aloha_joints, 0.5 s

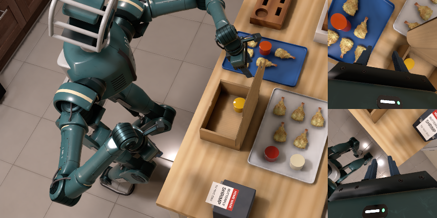R joints 95 71 -52 110 -65 107 -10, 375 -298 208, 19 32 -93, 86 -51 -1, 30. L joints 89 34 -70 95 -113 103 69, 552 175 100, 38 11 -92, 26 -96 -1, 59. Torso joints 253. Base. Camera 781 -859 1563, -27 45 -85, 93 36 -11
[1.556, 0.601, -1.223, 1.659, -1.964, 1.790, 1.209, 0.53, 1.656, 1.245, -0.913, 1.920, -1.143, 1.871, -0.183, 0.28, 0.253, 0.000, 0.000, 0.000]

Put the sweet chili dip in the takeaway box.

[1.503, 0.820, -1.214, 1.627, -2.011, 1.775, 1.240, 0.53, 1.656, 1.244, -0.913, 1.920, -1.144, 1.871, -0.183, 0.28, 0.253, 0.000, 0.000, 0.000]
